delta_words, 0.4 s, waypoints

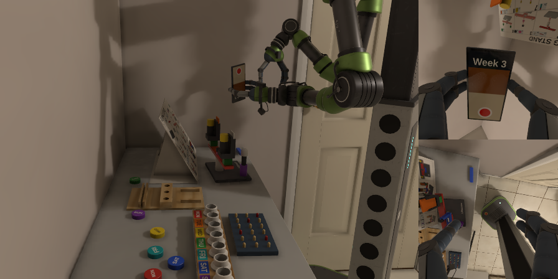R 287 210 1669, 0 100 0, 94 0 34, 97, tips 0 -58 145, 12 56 147, -12 57 146. L 123 213 1460, -65 -7 76, -76 15 -63, 65, tips 0 41 144, 12 -41 146, -12 -41 146. Base. Camera 578, 1 28 96, 100 -2 0

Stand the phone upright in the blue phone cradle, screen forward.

R right 0 tipaway 0 close 1t500499500i500500500m500500500 L left 7 down 26 away 5 tipnear 47 cw 1 tipleft 14 close 15t500466491i500529494m500528494 B500500500
